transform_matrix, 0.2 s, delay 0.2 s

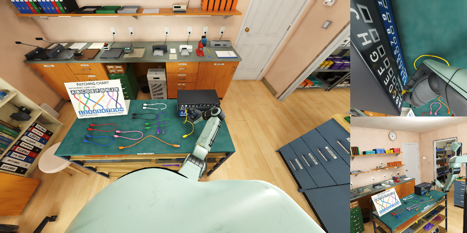R 557 -429 984, 95 31 -5, -9 11 -99, 1, tips 18 38 150, 22 63 151, 8 54 76, -13 52 67. Base. Head -31 52. Camera 94 -39 1676, 53 -32 -79, -51 -86 0
matrix: 0.296 -0.091 0.951 0.557 -0.946 0.112 0.305 -0.429 -0.135 -0.989 -0.053 0.984; gripper: 0.001; thumb: 0.018 0.038 0.150; index: 0.022 0.063 0.151; middle: 0.008 0.054 0.076; ring: -0.013 0.052 0.067
base: 0.000 0.000 0.000
head: -0.539 0.907

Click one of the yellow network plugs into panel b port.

matrix: 0.296 -0.090 0.951 0.562 -0.946 0.111 0.305 -0.429 -0.133 -0.990 -0.053 0.985; gripper: 0.000; thumb: 0.022 0.063 0.142; index: 0.026 0.042 0.142
